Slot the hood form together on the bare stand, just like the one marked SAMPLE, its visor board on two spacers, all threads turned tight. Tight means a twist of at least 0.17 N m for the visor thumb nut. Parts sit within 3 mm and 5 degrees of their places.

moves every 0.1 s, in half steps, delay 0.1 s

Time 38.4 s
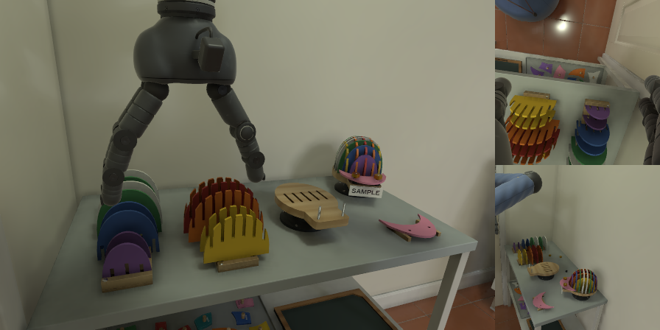C519 R480537339500600500408500460152t500408677i515590678m485590678e560434411

R503498499
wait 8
R504498502t500501500i500499500m500499500
R510498522t500509500i500491500m500491500e520468509
R520500550500498500500t500512500i500488500m500488500e541432511
R530502583500488500500t500511499i500489499m500489499e565402515
R540504604500476500500t500508499i500490499m500490499e574420530
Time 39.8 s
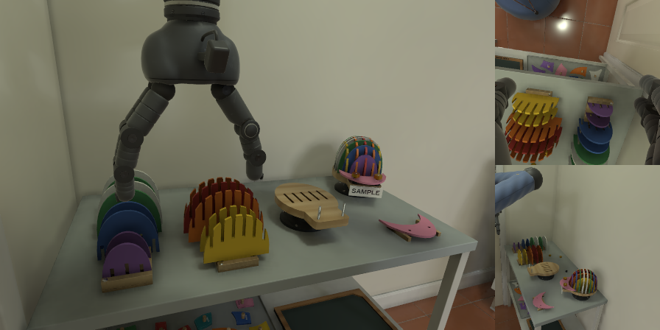C519 R482538345500600500408500460143t500416677i515582679m485582679e564427412

R543504617499466502500t500507500i500489500m500489500e578454551
R545508624499458502500t500506500i500488500m500488500e576488566
R543510623500454500500t500506500i500488500m500488500e571506568
R543512619500454500500t500507500i500488500m500488500e567504557
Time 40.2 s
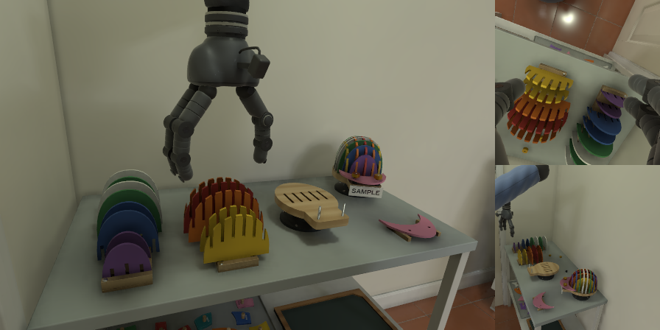C519 R490540369499600500421500439120t500426677i515568678m485568678e580415421

R543514619501452498500t500508500i500488500m500488500
R542516616501450498500t500508500i500488500m500488500
R540518615502450501500t500509500i500488498m500488498
R541520618502448501500t500509500i500488493m500488493e556492531
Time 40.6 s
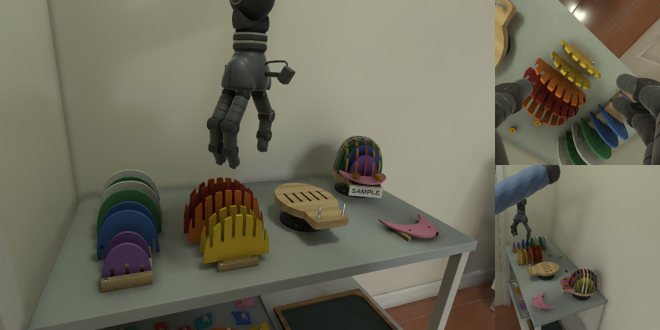C519 R499544395500600499448499414096t500435677i515554678m485554678e594415432

R541522618502446501500t500510500i500488488m500488488e551490524
R539524617502446501500t500510500i500487485m500487485e545496522
R540528615502448501500t500510499i500489489m500489489e539502521
R540530615503446499500t500512491i500490494m500490494e533504519
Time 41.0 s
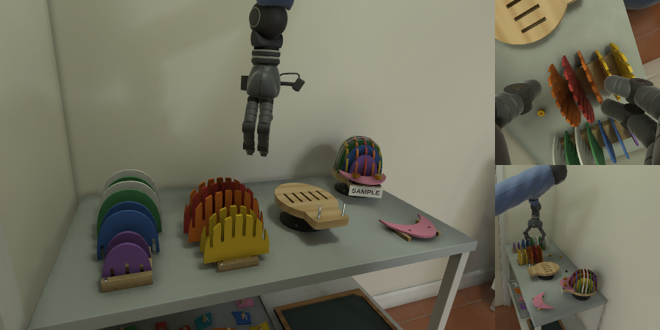C519 R508549421500600499486499401068t500447677i515537666m485537666e606413438

R540534615503444499500t500512486i500491498m500491498e527508518
R537538612502444501500t500511484i500494499m500494499e522512516
R538542610502444501500t500510490i500495500m500495500e521526522
R537548607502444501500t500508495i500497500m500497500e527554538
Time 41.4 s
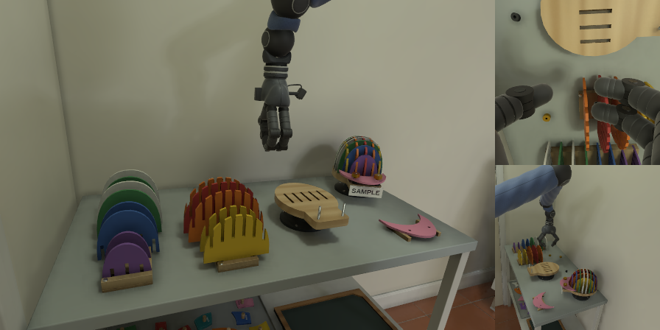C519 R516557447500600499526499404041t500462664i515526660m485526660e613414442

R535556605502444501500t500507499e529578549
R534566602502444501500t500506500e532594553
R532576592502444501500t500506500e527602549
R528586582502446501500t500503499i500499499m500499499e516602539
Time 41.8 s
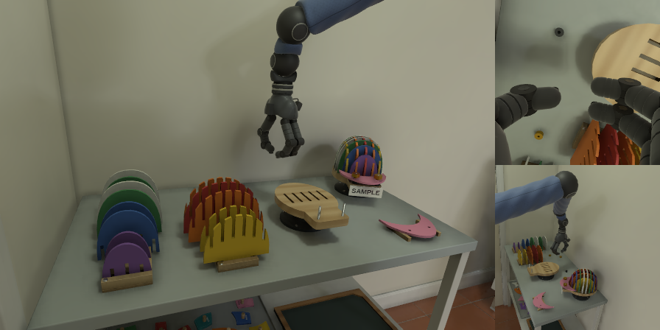C519 R524569470500600499564499423029t500471659i515523660m485523660e619428451

R521596561504452500500t500503499i500497499m500497499e506600531
R511596540504462500500t500501500i500501500m500500499e497596523
R505580518502476501500i500501500m500501500e492576514
R502558505502488501500e498558510
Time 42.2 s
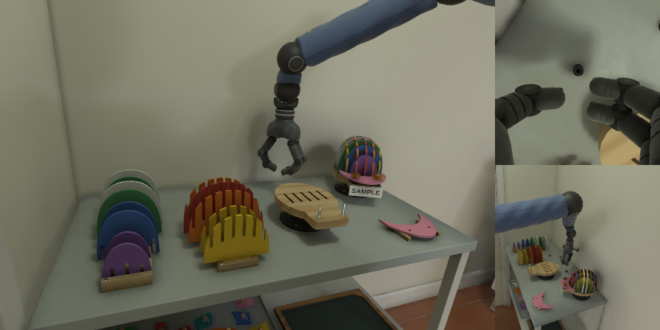C519 R529590485500600499587499450024t500475658i515522660m485522659e621448458

R499526497e498536506
Re497522503
R497496497502500501500
hold
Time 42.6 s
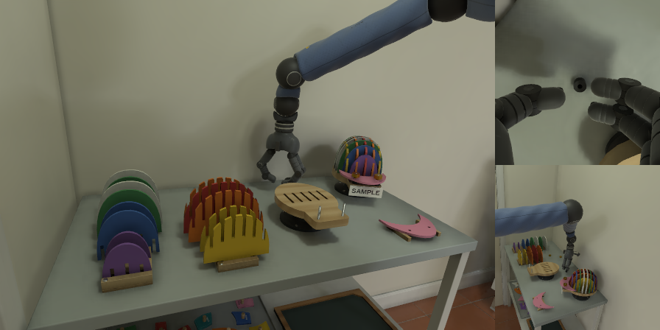C519 R529597486500600500589500455025t500475659i515523660m485523659e622456459

R499502497
R499512497
R498524495
R498532495
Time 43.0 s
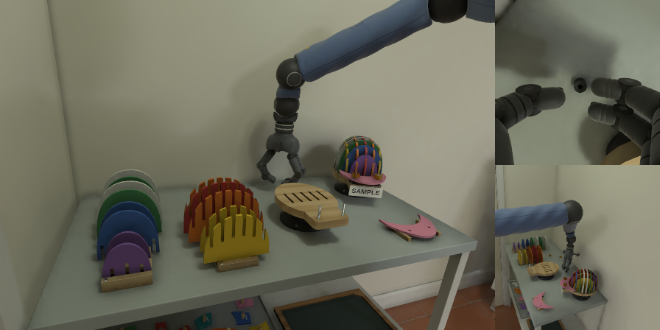C519 R529599486500600500589500455025t500475659i515523660m485523659e621457459

R499534497
R499528497
R499520497
R499506497
